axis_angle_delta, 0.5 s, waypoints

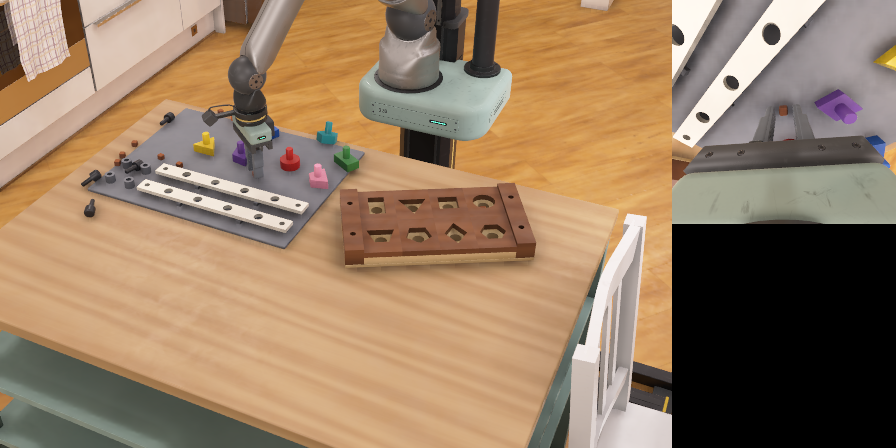R 488 -173 29, 0 1 -100, -63 -78 -1, 25. Camera 1871 694 1098, -72 -35 -60, -43 90 -1

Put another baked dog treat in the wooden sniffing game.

position: 0.0 0.0 -0.3; rotation: -0.05 -1.00 0.07 0.1; gripper: 1.0
